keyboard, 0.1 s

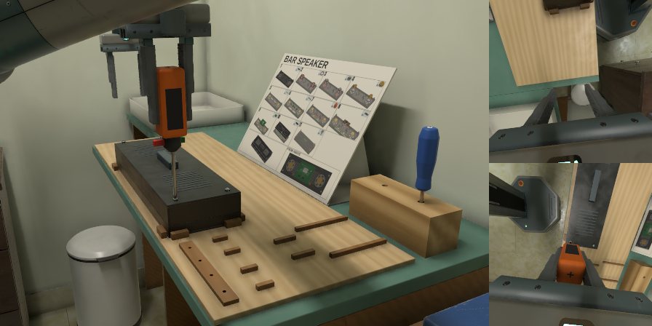R -118 150 717, 0 100 0, 89 0 46, 42. L -337 215 1333, 0 100 0, -90 0 -44, 70. Base. Camera 1167, 0 31 95, 100 1 0

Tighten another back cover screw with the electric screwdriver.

R> q2 x17
